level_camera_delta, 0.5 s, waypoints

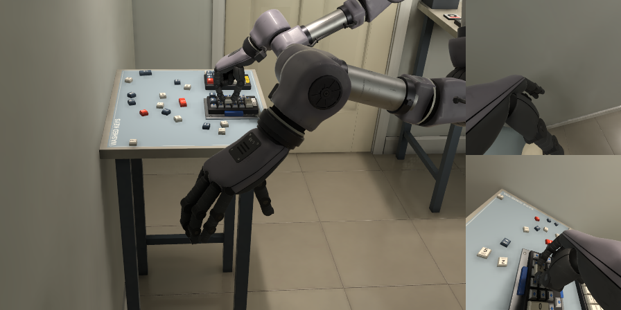R 10 648 1397, 0 100 -1, -97 0 26, 4, tips 15 33 124, 22 59 125, 5 45 63, -12 42 56, -28 39 51. L 12 486 650, 0 100 0, 94 0 35, 96, tips 15 12 123, 26 -105 124, 5 -106 125, -16 -106 122, -40 -102 103. Base. Camera 700, 2 51 86, 100 -4 0

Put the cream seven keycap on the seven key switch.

R501508500501500500501t500499500i500501500m500500500r500499500l500499500 L500500500 B500500500
